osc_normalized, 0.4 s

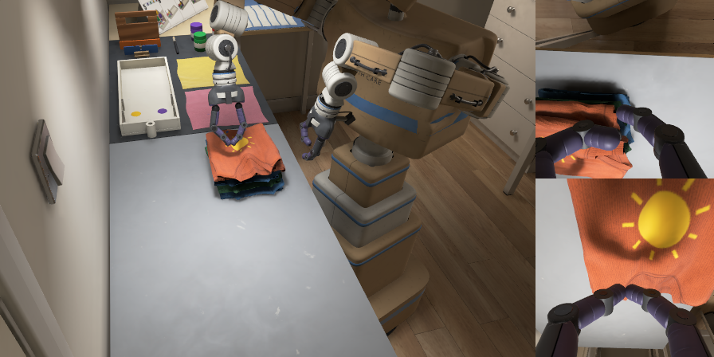R 457 -107 895, 13 36 -92, -94 34 0, 0, tips 0 -7 144, 0 7 146. L 317 38 886, 12 -21 -97, 29 94 -17, 0, tips 0 0 146, 0 -11 108. Base. Camera 946 727 1584, -45 -61 -65, -82 57 4

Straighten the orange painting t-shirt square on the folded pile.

[0.001, -0.046, 0.024, 0.000, 0.000, 0.000, 0.99, 0.000, -0.029, 0.011, 0.000, 0.022, 0.012, 0.077, 0.055, 0.013, 0.017, -0.089, -0.416, 0.99, 0.000, 0.000, 0.000, 0.000, 0.000, 0.000, 0.000, 0.000, 0.000]
